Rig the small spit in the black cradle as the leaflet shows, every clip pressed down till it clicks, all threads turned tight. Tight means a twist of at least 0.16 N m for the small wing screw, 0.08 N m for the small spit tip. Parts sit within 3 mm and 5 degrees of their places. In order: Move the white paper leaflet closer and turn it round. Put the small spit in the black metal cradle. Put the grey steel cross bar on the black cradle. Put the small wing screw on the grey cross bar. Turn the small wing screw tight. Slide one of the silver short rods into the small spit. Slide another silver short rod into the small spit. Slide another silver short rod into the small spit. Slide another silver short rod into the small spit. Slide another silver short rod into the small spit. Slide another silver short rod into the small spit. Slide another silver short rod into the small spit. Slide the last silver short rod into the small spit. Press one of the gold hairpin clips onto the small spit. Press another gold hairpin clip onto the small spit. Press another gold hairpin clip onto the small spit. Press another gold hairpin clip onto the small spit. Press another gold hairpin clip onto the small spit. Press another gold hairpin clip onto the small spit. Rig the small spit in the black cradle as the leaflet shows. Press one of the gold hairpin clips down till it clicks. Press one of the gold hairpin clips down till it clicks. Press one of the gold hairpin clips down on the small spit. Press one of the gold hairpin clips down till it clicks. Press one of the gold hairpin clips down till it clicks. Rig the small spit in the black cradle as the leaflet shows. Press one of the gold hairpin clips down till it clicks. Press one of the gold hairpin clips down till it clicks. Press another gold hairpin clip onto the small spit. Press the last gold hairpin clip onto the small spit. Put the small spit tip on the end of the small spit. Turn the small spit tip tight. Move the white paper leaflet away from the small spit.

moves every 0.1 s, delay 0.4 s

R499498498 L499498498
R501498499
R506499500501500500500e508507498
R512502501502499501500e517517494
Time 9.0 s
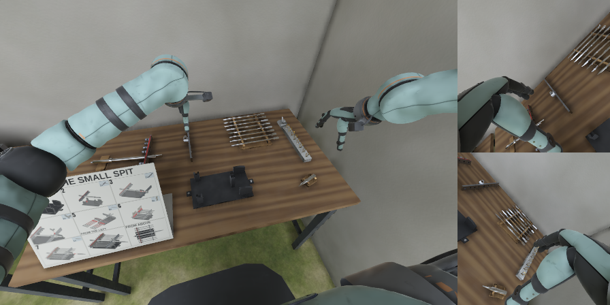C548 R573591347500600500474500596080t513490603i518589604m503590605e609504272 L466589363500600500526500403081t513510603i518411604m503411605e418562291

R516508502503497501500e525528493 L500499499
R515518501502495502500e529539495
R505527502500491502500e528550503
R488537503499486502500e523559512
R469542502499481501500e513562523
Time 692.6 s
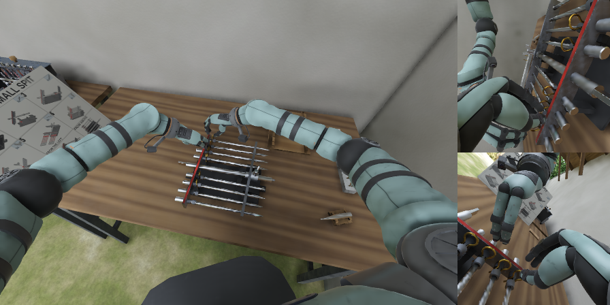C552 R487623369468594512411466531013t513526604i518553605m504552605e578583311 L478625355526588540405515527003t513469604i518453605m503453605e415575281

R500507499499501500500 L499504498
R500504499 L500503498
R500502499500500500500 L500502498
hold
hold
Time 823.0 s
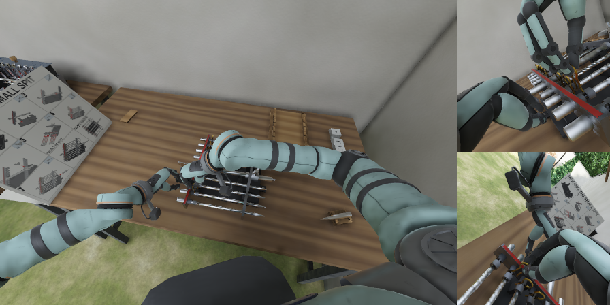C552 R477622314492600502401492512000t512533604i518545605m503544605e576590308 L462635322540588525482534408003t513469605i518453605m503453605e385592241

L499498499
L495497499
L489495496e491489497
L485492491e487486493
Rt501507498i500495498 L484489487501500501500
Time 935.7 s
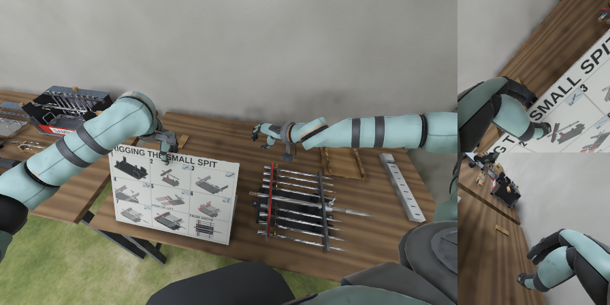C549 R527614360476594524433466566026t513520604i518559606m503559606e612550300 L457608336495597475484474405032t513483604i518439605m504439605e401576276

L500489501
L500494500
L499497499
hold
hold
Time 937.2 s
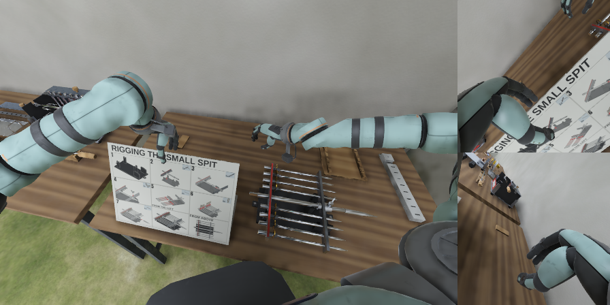C549 R527614360476594524433466566026t513520604i518559606m503559606e612550301 L461593328495597475484475405049t513492604i518430605m504430605e398566278

R504488502t500491501i500508500m500508500 L494486492
R508479505t500488500i500512499m500511499 L489478487e490487495
R512472508m500509500 L487472484e488482494
R513469509 L488476486e488483493
R513470508i500502500 L492484490e494488496
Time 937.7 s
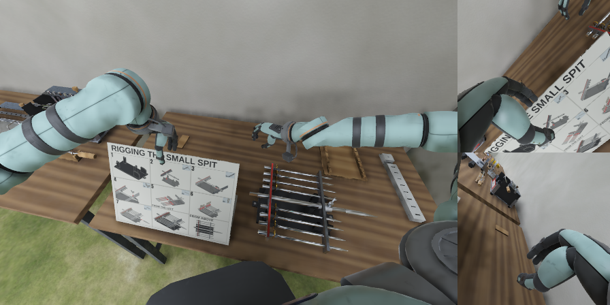C549 R528613360476594524433466566028t513519605i518560606m503560606e612550300 L461590325495597475484474405050t513492604i518430605m504430605e397563278

R510478506 L496491495
R506487504
R502493502
hold
L499498499
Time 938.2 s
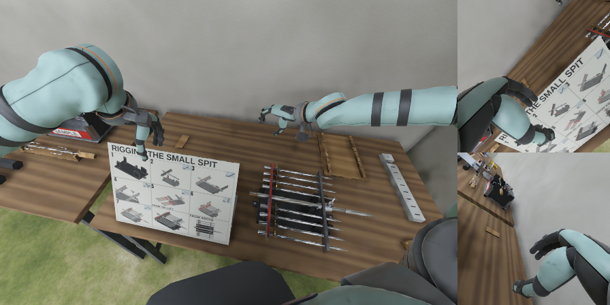C549 R535599365476594525433466566050t513508604i518571605m503570606e613536298 L456580320495597475484475405050t513492604i518430605m504430605e392555275

hold
hold
hold
R499498498
hold
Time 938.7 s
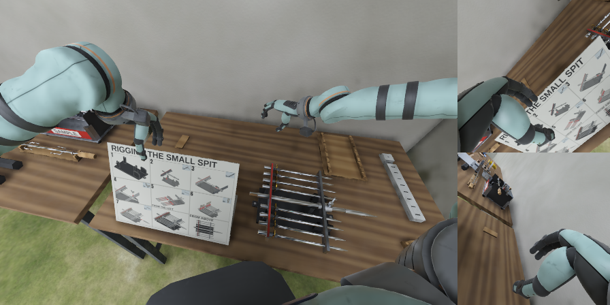C549 R536597366476594524433466566050t513508604i518571605m503570606e612532297 L456580320495597474484474405050t513492604i518430605m504430605e391555275

hold
hold
hold
hold
hold
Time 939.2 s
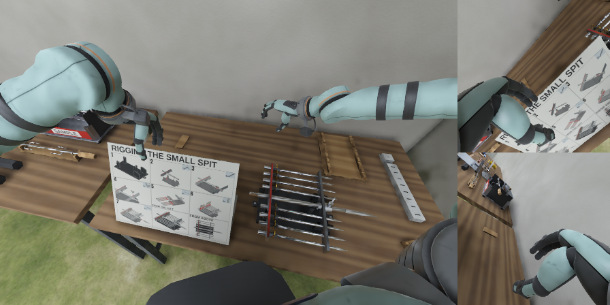C549 R536597366476594524433466566050t513508604i518571605m503570606e612532297 L456580320495597475484474405050t513492604i518430605m504430605e391555275

hold
hold
hold
hold
hold
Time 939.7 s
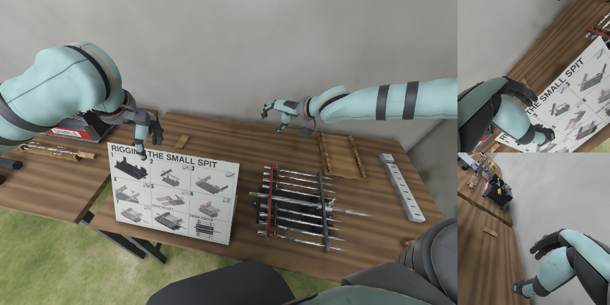C549 R536597366476594524433466566050t513508604i518571605m503570606e612532297 L456580320495597475484474405050t513492604i518430605m504430605e391555275

done
